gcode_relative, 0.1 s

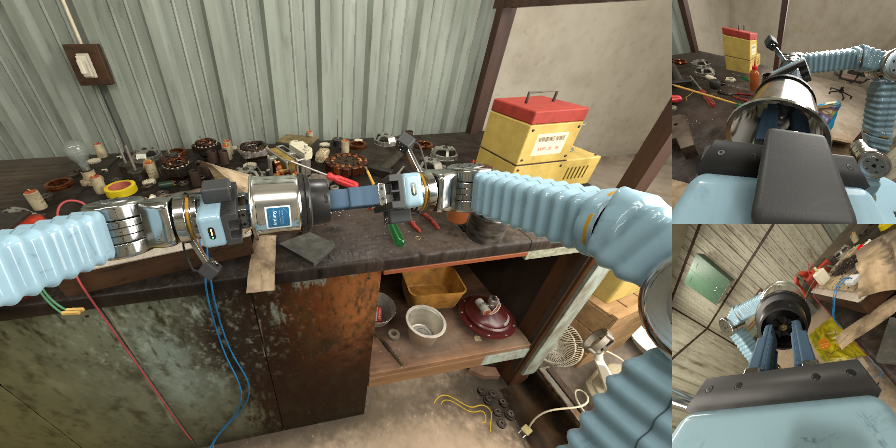R 443 -86 191, 0 100 -1, 80 0 -60, 24. L 442 -17 194, 10 -100 0, -100 -10 0, 20. Camera 59 -16 417, 81 -15 -57, -18 -98 0

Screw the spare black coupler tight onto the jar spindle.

T1 G91 G1 X0.0 Y0.0 Z-0.1 A0.3 B-11.7 C0.1 S23.8
T2 G91 G1 X0.0 Y0.0 Z0.2 A-0.1 B10.0 C0.1 S10.8
